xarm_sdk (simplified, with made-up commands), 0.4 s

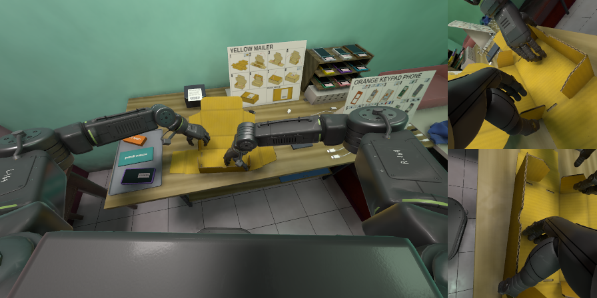R 405 -49 36, -20 -37 -91, 43 80 -43, 81, tips 15 -6 103, 18 89 104, 3 89 105, -10 90 103, -23 87 86. L 491 116 74, 9 1 -100, -6 100 1, 41, tips 13 -12 105, 18 -65 105, 4 -65 105, -10 -66 102, -23 -66 92. Base. Head 1 57. Camera 122 3 608, 54 1 -84, 1 -100 0
right.set_servo_cartesian([405.4, -48.9, 35.7, -154.8, 0.0, 151.8])
right.set_gripper_position(850)
right.move_thumb(14.6, -5.8, 103.3)
right.move_index(18.1, 89.2, 103.8)
right.move_middle(3.0, 89.5, 105.2)
right.move_ring(-10.4, 89.9, 102.5)
right.move_little(-23.2, 86.7, 86.4)
left.set_servo_cartesian([491.0, 116.4, 74.3, 179.5, 5.2, -176.4])
left.set_gripper_position(434)
left.move_thumb(13.1, -11.6, 104.6)
left.move_index(17.7, -65.5, 105.4)
left.move_middle(3.6, -65.3, 105.1)
left.move_ring(-10.1, -66.2, 102.5)
left.move_little(-23.4, -65.6, 91.7)
base.move(0.0, 0.0, 0.0)
head.move(0.8, 57.1)

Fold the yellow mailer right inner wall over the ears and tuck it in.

right.set_servo_cartesian([404.3, -52.4, 30.3, -153.6, 0.0, 151.9])
right.move_thumb(11.6, -5.8, 103.3)
right.move_index(18.1, 88.9, 104.1)
right.move_middle(3.0, 91.5, 106.2)
right.move_little(-23.5, 87.2, 85.8)
left.set_servo_cartesian([491.2, 119.1, 57.1, 179.4, 7.3, -175.8])
left.set_gripper_position(299)
left.move_thumb(12.7, -18.3, 104.6)
left.move_index(17.7, -57.7, 105.4)
left.move_middle(3.6, -57.4, 105.1)
left.move_ring(-10.1, -57.3, 102.5)
left.move_little(-23.5, -57.8, 91.7)
base.move(0.1, 0.0, 0.0)
head.move(0.7, 57.1)
